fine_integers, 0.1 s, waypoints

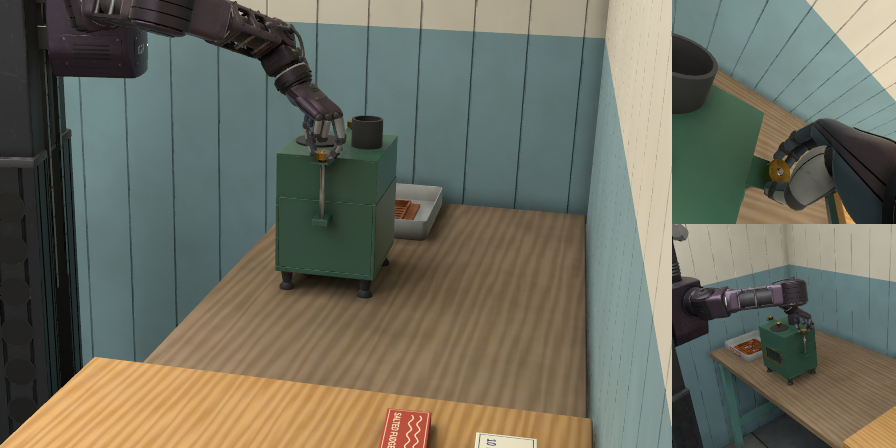R 472 -258 270, 0 0 -100, 85 -52 0, 23, tips 13 21 104, 20 57 105, 4 57 105, -8 36 47, -18 35 43. Base. Camera 513 -1968 683, -1 95 -30, 100 2 3
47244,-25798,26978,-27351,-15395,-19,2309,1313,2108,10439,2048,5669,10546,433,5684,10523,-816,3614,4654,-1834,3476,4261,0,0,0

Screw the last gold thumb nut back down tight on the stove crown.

47186,-25723,27073,-24866,-19143,-9,3554,1326,1399,10451,2050,6448,10554,428,6473,10537,-830,3542,4719,-1778,3401,4325,57,3,6
